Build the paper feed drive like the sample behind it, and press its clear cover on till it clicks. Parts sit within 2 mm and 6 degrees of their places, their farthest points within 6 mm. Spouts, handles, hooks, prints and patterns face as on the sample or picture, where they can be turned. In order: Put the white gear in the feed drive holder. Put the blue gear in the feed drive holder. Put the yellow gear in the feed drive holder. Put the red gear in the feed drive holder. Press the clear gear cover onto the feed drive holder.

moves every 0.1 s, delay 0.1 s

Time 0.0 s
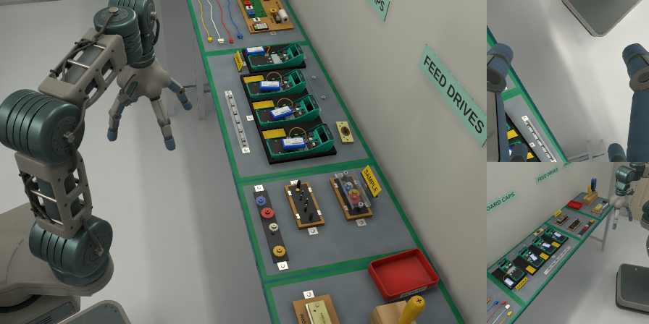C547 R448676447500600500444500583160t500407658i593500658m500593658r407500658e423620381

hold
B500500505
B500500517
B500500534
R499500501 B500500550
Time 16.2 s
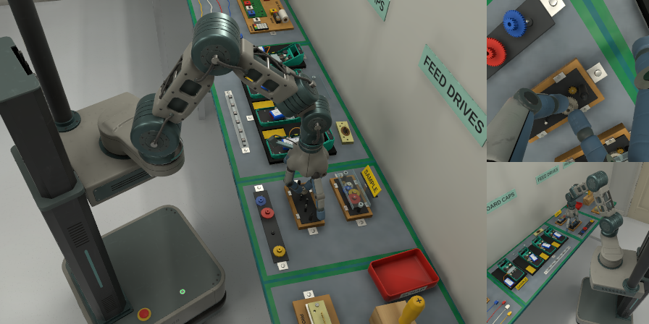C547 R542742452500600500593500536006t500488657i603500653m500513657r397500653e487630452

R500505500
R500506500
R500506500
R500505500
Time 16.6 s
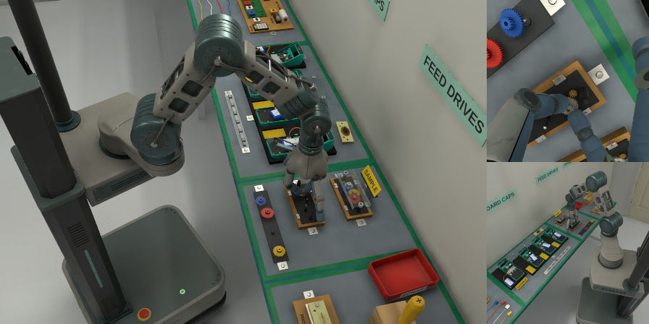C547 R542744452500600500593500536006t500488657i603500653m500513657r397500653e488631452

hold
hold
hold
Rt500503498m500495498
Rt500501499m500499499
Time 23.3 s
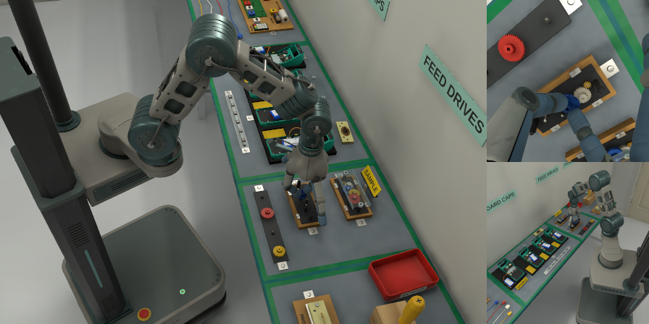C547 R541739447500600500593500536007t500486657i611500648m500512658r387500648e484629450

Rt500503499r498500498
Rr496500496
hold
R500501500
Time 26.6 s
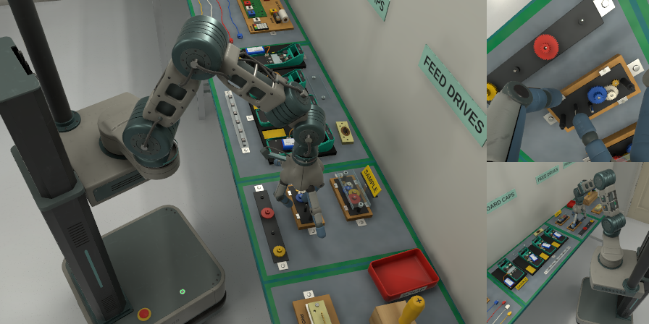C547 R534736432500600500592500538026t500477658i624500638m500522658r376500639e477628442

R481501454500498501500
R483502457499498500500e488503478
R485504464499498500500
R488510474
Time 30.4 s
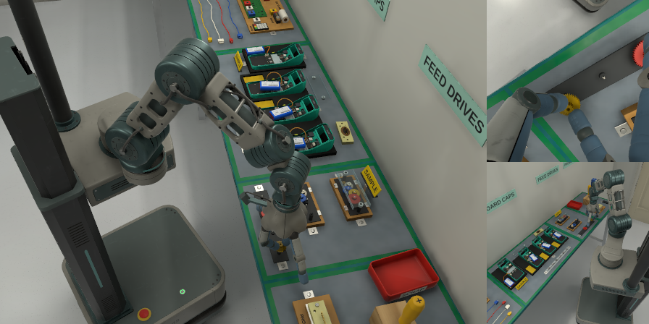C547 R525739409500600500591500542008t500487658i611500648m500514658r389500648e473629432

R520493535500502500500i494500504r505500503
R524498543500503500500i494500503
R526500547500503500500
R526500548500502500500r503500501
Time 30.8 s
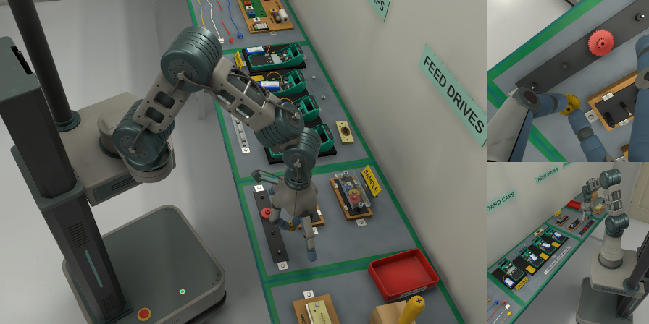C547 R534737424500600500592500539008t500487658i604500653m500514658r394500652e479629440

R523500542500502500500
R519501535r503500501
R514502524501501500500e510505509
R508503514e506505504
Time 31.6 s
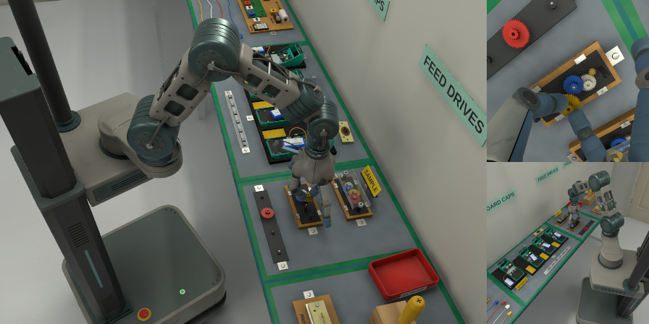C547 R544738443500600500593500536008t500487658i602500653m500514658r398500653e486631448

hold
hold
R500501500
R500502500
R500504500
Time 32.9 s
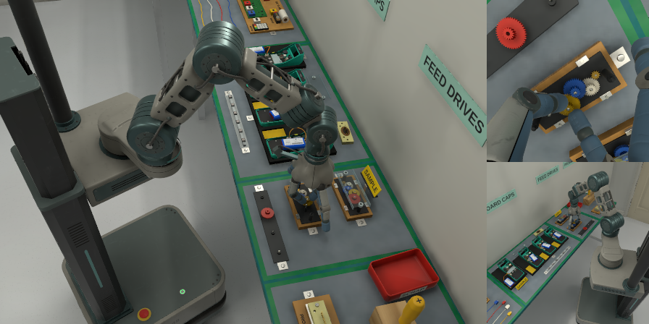C547 R544742443500600500593500536008t500487658i602500653m500514658r398500653e488632448

hold
Rt500506498i502500500m500491496r499500500
Rt500501498i508500496m500497497r492500496
Rt500495499i517500489m500504499r484500490
Rt500492500i516500489m500508500
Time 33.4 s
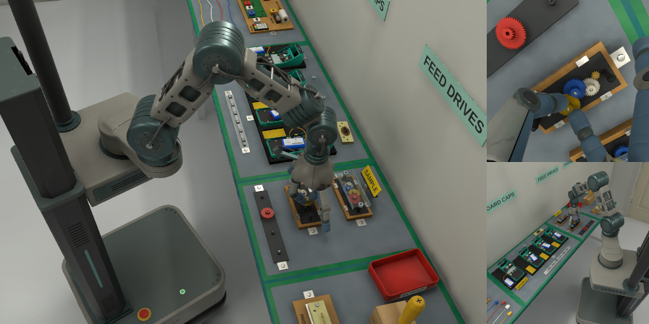C547 R544742443500600500593500536009t500486657i606500652m500514657r394500651e488632448

Rt500491501i514500490m500509501r486500490
Rt500495501i509500493m500506501r491500492
Rm500502500
hold
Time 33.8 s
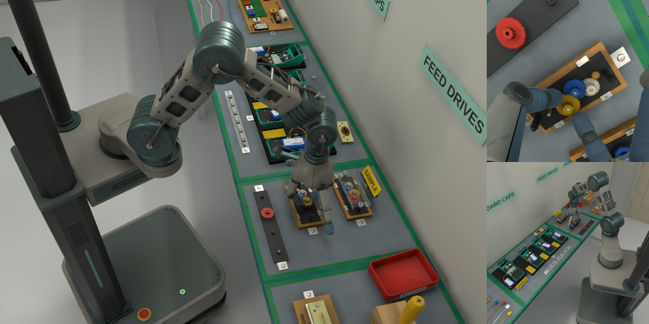C547 R544742443500600500593500536025t500478658i621500641m500522658r379500641e488632448

R500499500
R500495500
R497490499
R490486498
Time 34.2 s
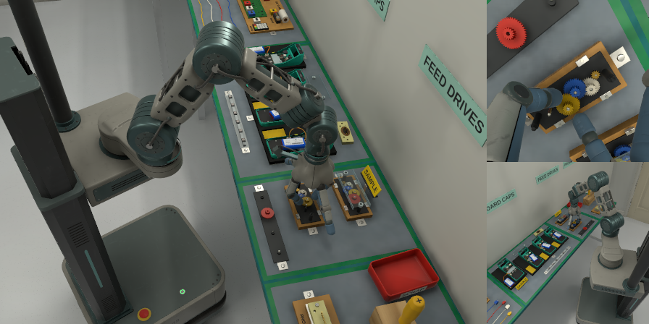C547 R544741443500600500593500536025t500477658i624500638m500522658r376500639e487631448

R480486495
R468492492
R460498490
R456501489
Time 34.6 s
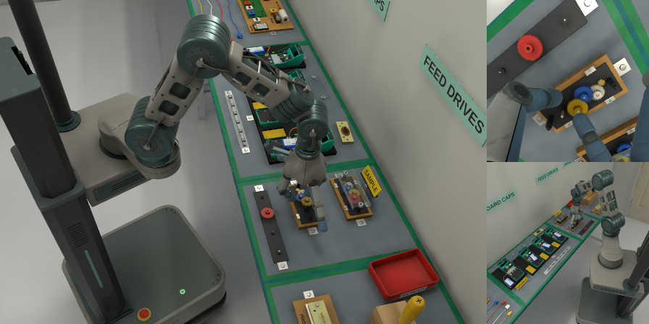C547 R534736440500600500593500536025t500477658i624500638m500522658r376500639e476626446

R459504490
R468510493
R480514495
R491513498
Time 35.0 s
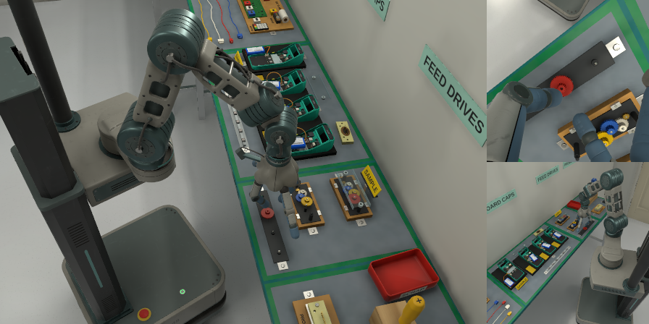C547 R519739437500600500593500536025t500477658i624500638m500522658r376500639e468624444

R498510499
R500505500
hold
hold
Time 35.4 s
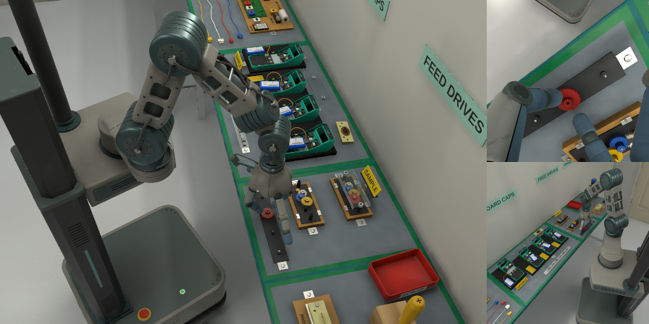C547 R518743436500600500593500536025t500477658i624500638m500522658r376500639e469625443

R500502500
R500504500
R500507500
R500509500
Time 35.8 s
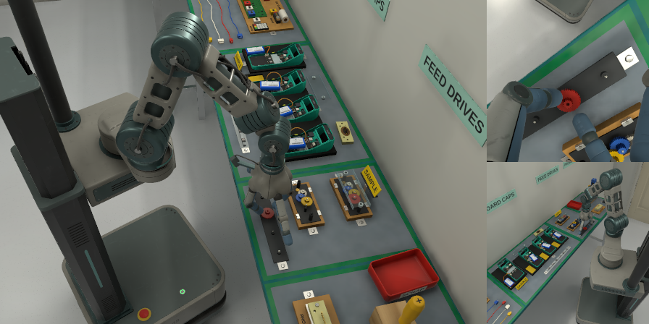C547 R518744436500600500593500536025t500477658i624500638m500522658r376500639e470625443

R500508500
R500505500
hold
hold
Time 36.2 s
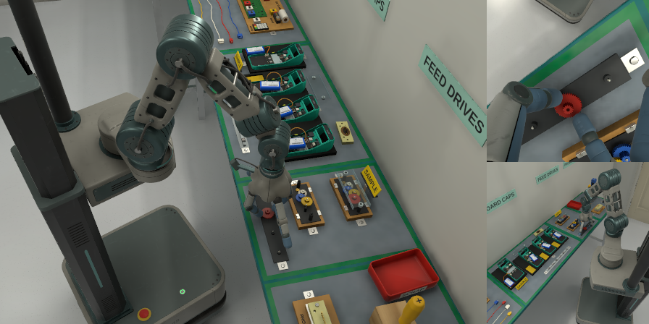C547 R518747436500600500593500536025t500477658i624500638m500522658r376500639e472626443

R500500500
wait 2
Rt500506500m500495500
hold
Rt500506500m500495500
Rt500506500m500494500
Rt500506500m500494500
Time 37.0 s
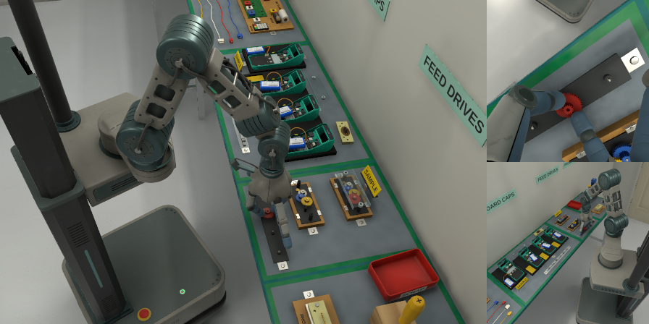C547 R518747436500600500593500536015t500484658i624500638m500517658r376500639e472626443

Rt500506500m500497500
Rt500504497m500495497
Rt500506495i496500503m500491494r503500503
R500500501i493500506r507500506
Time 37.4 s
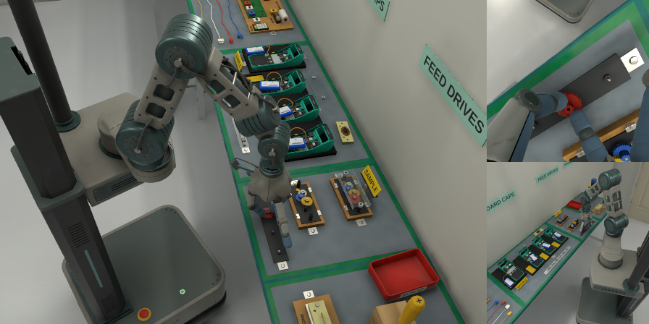C547 R518746436500600500593500536012t500486659i624500638m500517659r376500639e472626443

R500495501t500506497r507500506
R501487500i493500505r507500506
R503478500i493500505r507500505
R510476500i493500505r506500504
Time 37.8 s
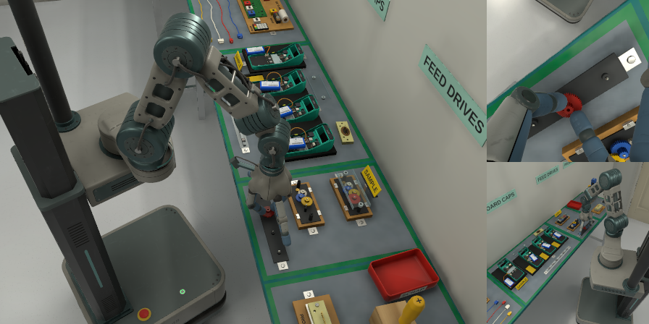C547 R518743436500600500593500536012t500485658i616500645m500517658r384500645e469624444

R520481501i493500505r504500503
R531489502i493500505r506500504
R540496502i493500504
R541499502i496500502r502500501
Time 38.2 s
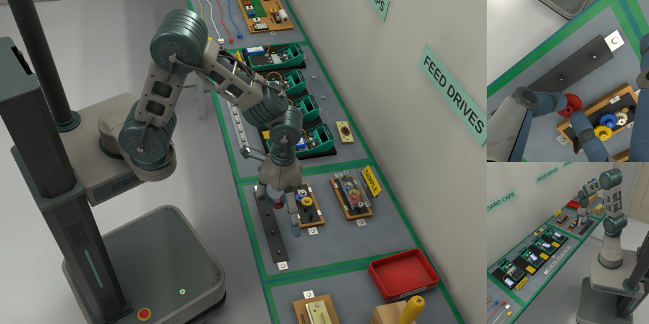C547 R525736437500600500593500536012t500485658i608500650m500517658r389500649e471625445

R537501502r501500501e526512500
R528501501499501499500i497500501r502500501
R517501500
R509501501r499500499
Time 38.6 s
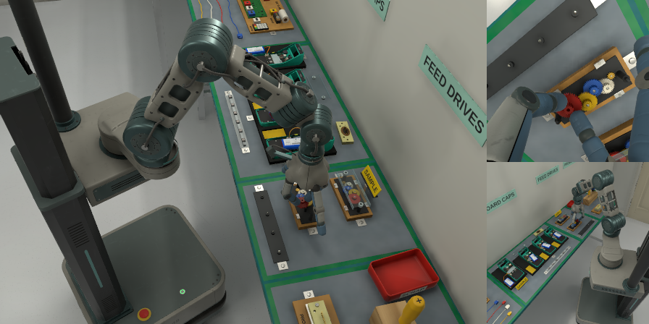C547 R542736437500600500593500535012t500485658i603500653m500517658r393500652e483630445

Rr501500500
hold
Rr503500502
Rr504500502
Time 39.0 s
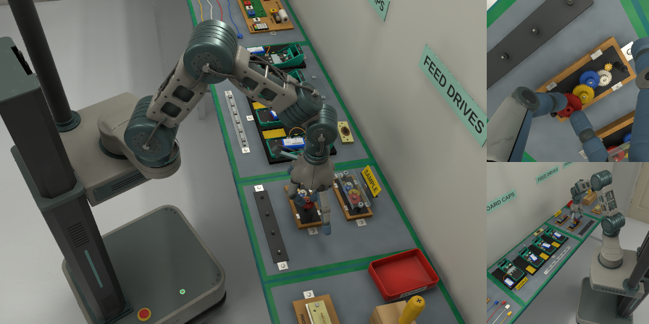C547 R543736437500600500593500535012t500485658i602500653m500517658r395500652e484630445

hold
R499501500
R499502500
R499504500
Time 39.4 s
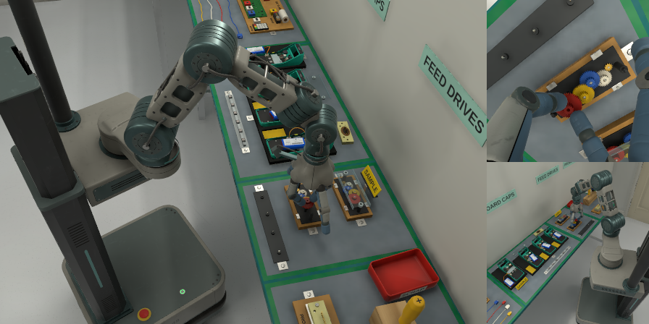C547 R543737437500600500593500535012t500485658i602500653m500517658r398500654e484630445

R500505500
R500505500
R500504500
R500504500
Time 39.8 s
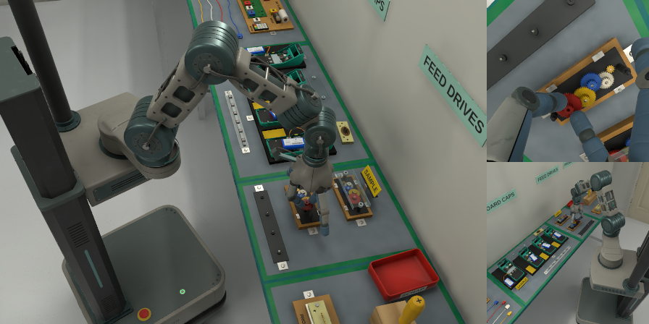C547 R543739437500600500593500535012t500485658i602500653m500517658r398500654e485631445

R500505500
R500506500
R500504500
hold
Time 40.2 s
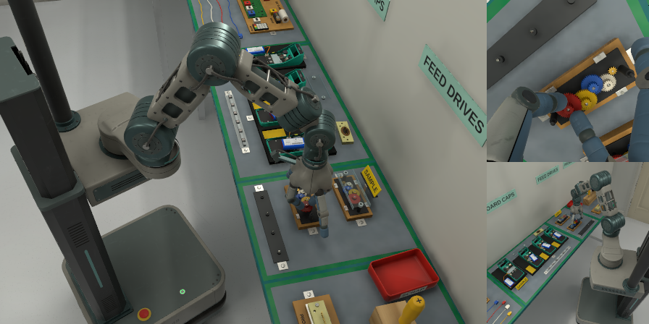C547 R543741437500600500593500536012t500485658i602500653m500517658r398500654e486632445

hold
Rt500505498m500492497
Rt500492503i499500501m500505502r501500501
Rt500469507i496500503m500527508r504500502
Rt500438505i493500503m500554506r507500503
Rt500438499i493500503m500566499r507500503
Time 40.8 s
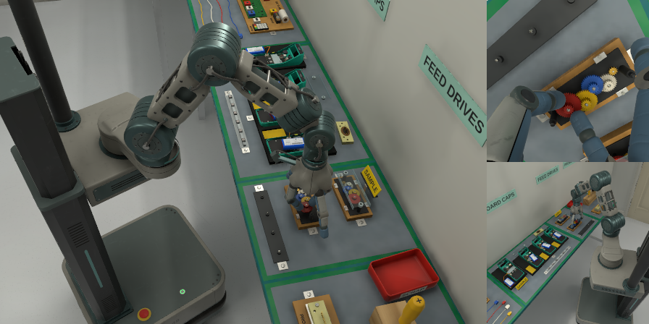C547 R543741437500600500593500536044t500467663i600500655m500530663r400500655e486632445

Rt500459495m500546496
R500500500t500476493m500532492
hold
hold
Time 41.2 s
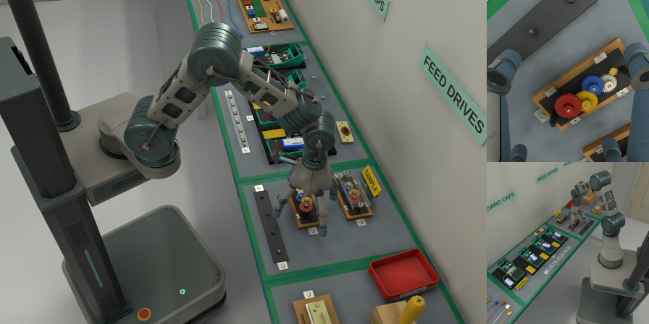C547 R543741437500600500593500535152t500413660i594500657m500584661r406500657e486632445

R500495500t500505499i492500500m500496498r508500500
R500490501t500511499i487500500m500489499r513500500
R502483507500502500500t500511500i488500500m500488500r512500500
R503480515500506500500t500511500i488500500m500488500r511500500
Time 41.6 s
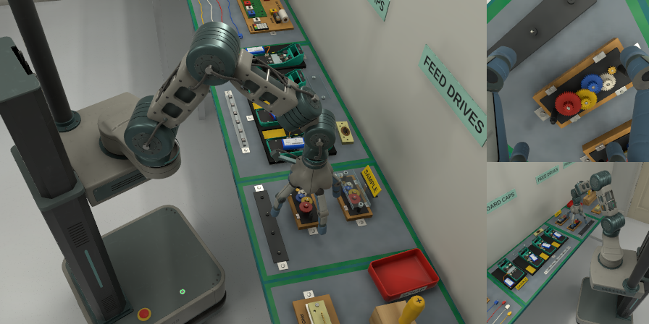C547 R543738438500600500594500535149t500416657i585500658m500584657r415500658e484630446

R506482528500511500500t500512500i488500500m500488500r511500500
R509488540500515500500t500512500i488500500m500488500r511500500
R511493547500518500500t500511500i488500500m500488500r511500500
R511497549500519500500t500512500i488500500m500488500r511500500
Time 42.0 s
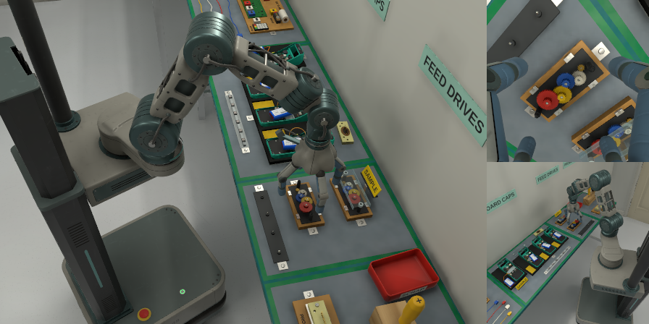C547 R546732451500600500598500518121t500430658i571500658m500571658r428500658e485628454

R511498550500519500500t500512500i488500500m500488500r511500500
R512499550501519500500t500505500i490500500m500495500r511500500
R511500550501519500500t500505500i495500500m500495500r504500500
R511500550500519500500i497500500m500496500r504500500
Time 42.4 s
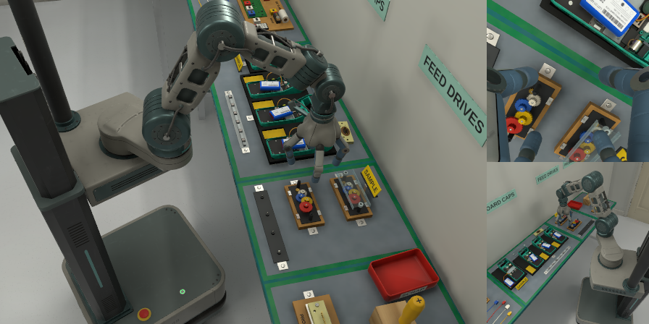C547 R550731469500600499600500494099t500441658i559500658m500560658r439500658e488628462

R511500550500519500500i496500500m500496500r503500500e513506525
R511500550500519500500t500506499i491500499m500491499r509500499
R511500549501519500500t500500499i499500500m500499500r502500500
R511500551501518500500t500499500i502500500m500501500
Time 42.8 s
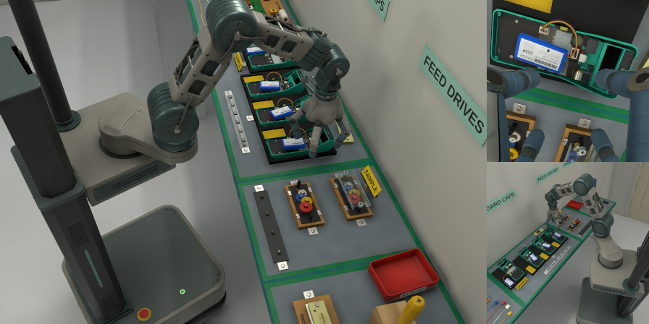C547 R555731490500600499594500466091t500445657i554500657m500555657r444500658e494631474

R512500551500515499500
R512500551500512499500
R512500553
R512500554500502500500
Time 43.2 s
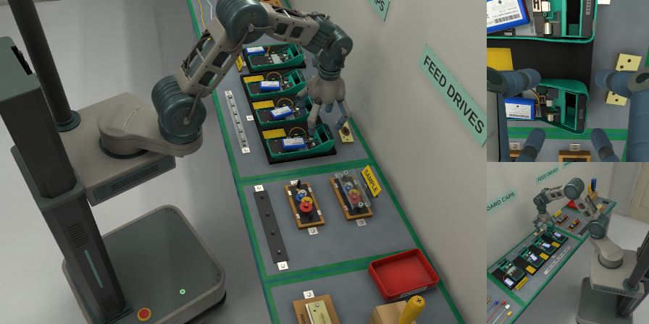C547 R560731514500600500583500445092t500444657i556500657m500555657r444500658e501636491

R512500555
R512501555
R512501555
R512501553
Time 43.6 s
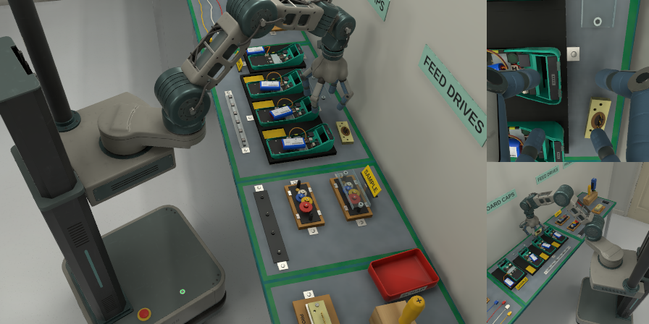C547 R565731537499600499583500444092t500444657i556500657m500556657r444500658e507643507

R511502547
R509505538
R506510525
R504516514
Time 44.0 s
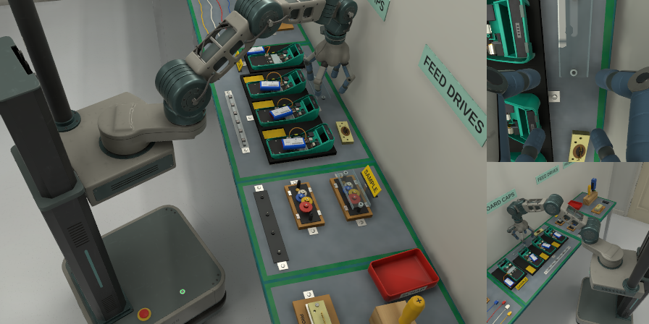C547 R570732556499600499583500444092t500444657i556500657m500556657r444500658e511653519

R505522506
R505526503
R504522501e505514500
R503514500
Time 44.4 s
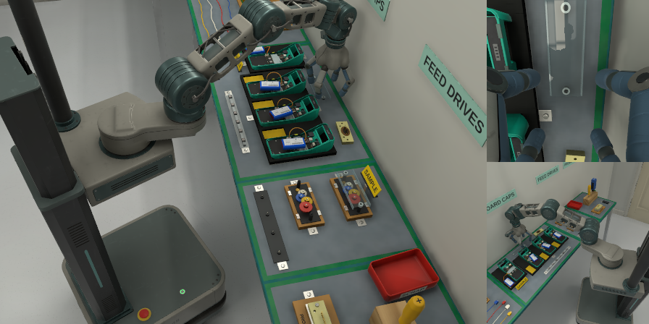C547 R571742559499600499583500444092t500444657i556500657m500556657r444500658e513659521

R502506499
R501502501
hold
hold
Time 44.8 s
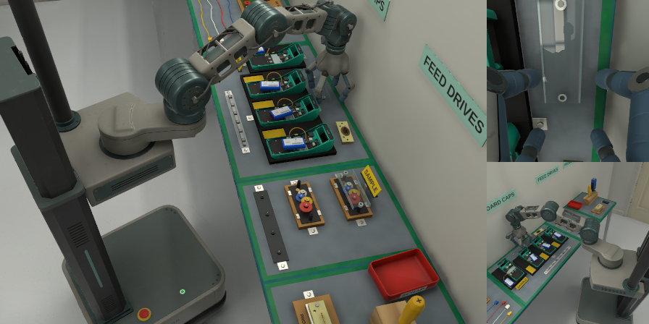C547 R572745559500600500583500444092t500444657i556500657m500556657r444500658e514661521

hold
R500497499
R500494499500498500500
R500493499500491500500
R500494500500484500500
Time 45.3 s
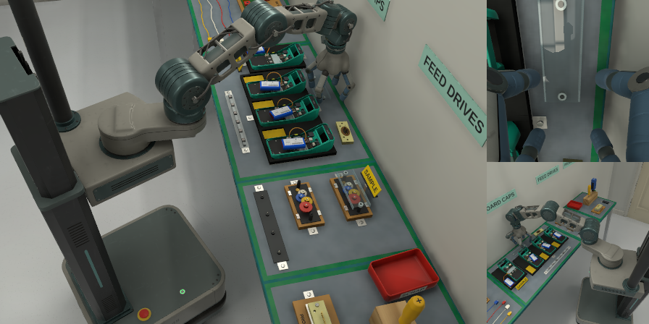C547 R572743558500600500584500446092t500444657i556500657m500556657r444500658e513660521

R500495500500481500500
R500495499500480500500
R502494500501480500500
R503494502500479500500m500504500
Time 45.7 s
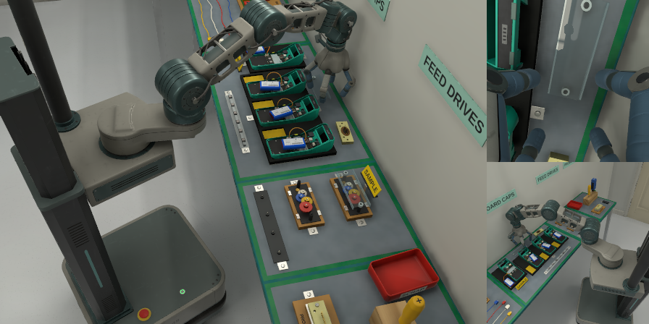C547 R571741557500600500595500470088t500444657i556500657m500552658r444500658e513658519

R504494503500478500500m500507500
R505493504500477500500m500510499
R506493504500476500500m500513499
R507493505499476500500m500515499
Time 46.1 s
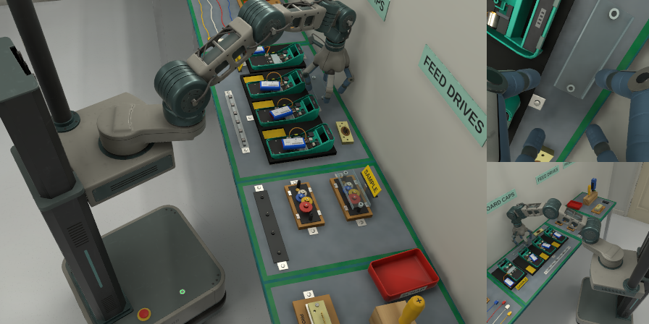C547 R570739556500600501600500496082t500444657i556500657m500546658r444500658e512656517

R507493506499476501500m500518498
R508492506499476501500m500519498
R509492505499476501500m500521498
R509492506499476501500m500523498
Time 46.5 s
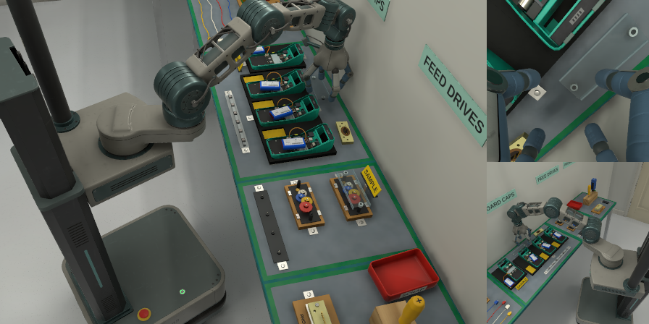C547 R570737556501600501597499525081t500444657i556500657m500544658r444500658e512656517

R508492506499477501500m500525497
R508492506499477501500m500527496e505512505
R508492505499478501500m500529495
R508493503499479501500m500528495
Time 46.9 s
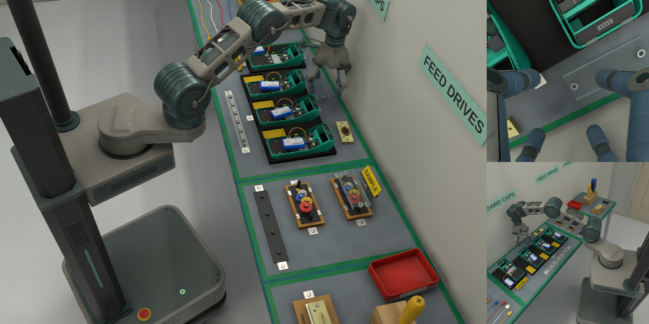C547 R570735556501600501584499554087t500444657i556500657m500551658r444500658e512656516

R508493503499480501500m500525495
R507493502499480502500m500521495
R506496501499481502500m500516496
R505500500499481501500m500511497
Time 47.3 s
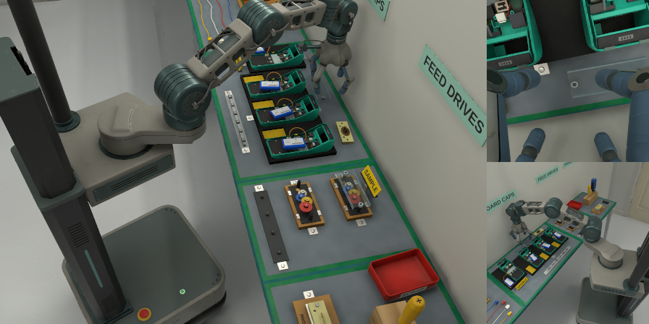C547 R572733556501600501564499576104t500444657i556500657m500567655r444500658e512657516

R503503500499481501500m500509498
R501505499499481501500m500503500
R500505499499481501500m500485504
R500505499500481500500m500481504
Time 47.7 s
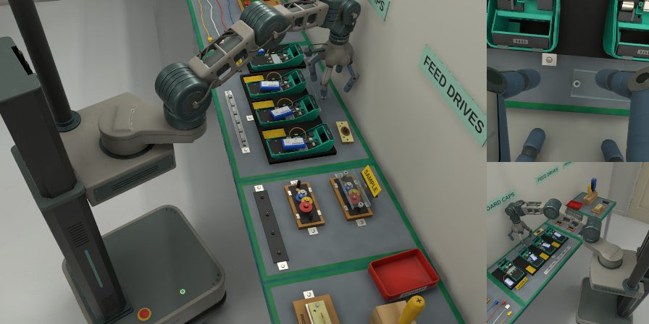C547 R573734556500600500541500591113t500444657i556500657m500576653r445500658e513659516

R502505501500480501500
R503505501500479501500m500490501r496500499
R504506503500477501500r493500499
R505507504499476502500r491500499
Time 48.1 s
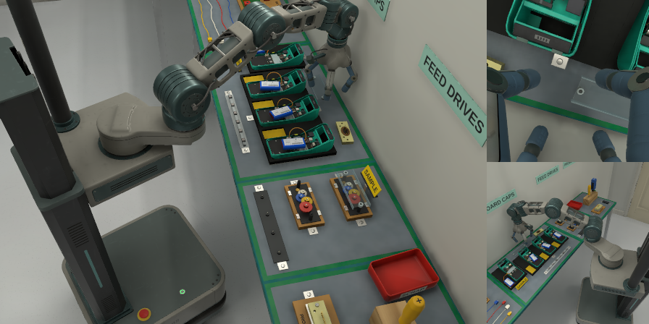C547 R571736554502600500517499599095t500444657i556500657m500558657r451500658e512658514

R506507505499476503500r488500499e507516505
R507507506499476503500r485500498
R507506505499475503500r482500498
R508507506498475504500r480500498
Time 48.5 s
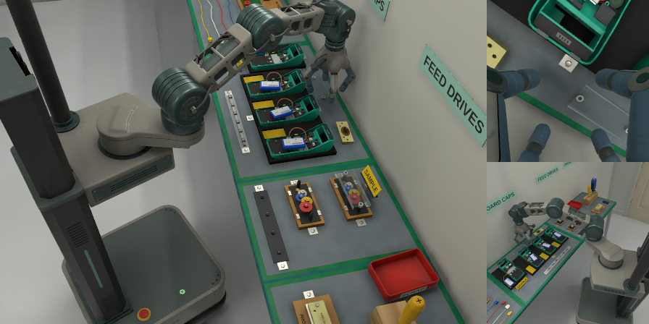C547 R571738553504600501489499599093t500444657i556500657m500556657r455500658e511658512

R508507507498475504500r478500498
R508507506498476504500r476500497
R508506504498477505500r474500497
R509507501497477504500r474500496
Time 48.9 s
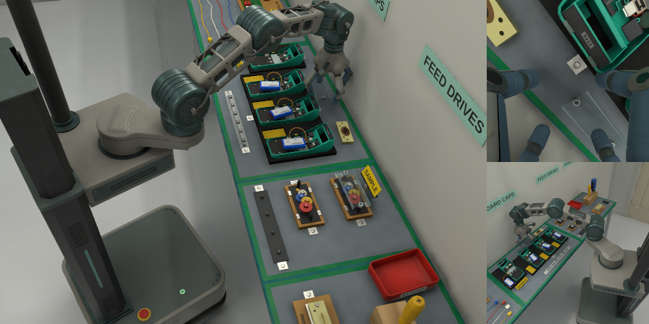C547 R570740555504600502460500591093t500444657i555500657m500556657r451500658e512660513

R511508497497477503500r475500496
R512509493498478503500r478500496
R512510490499479503500i505500501
R513510486499479503500i508500501r487500497
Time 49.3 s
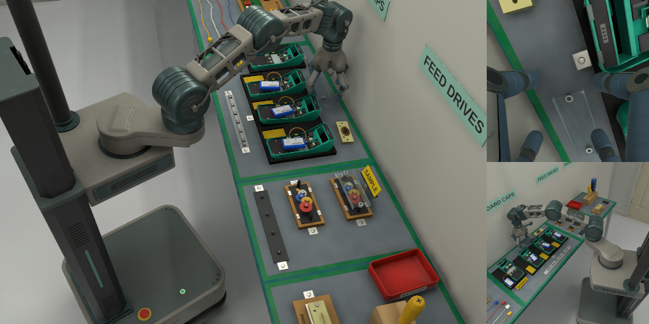C547 R570741558502600500435501576093t500444657i548500656m500556657r436500656e512662516

R511511485499480502500i514500502r491500498
R507508493500485502500i509500501r494500498e506511495
R503505499500493503500i501500500r498500499
R500503502500498503500r502500500
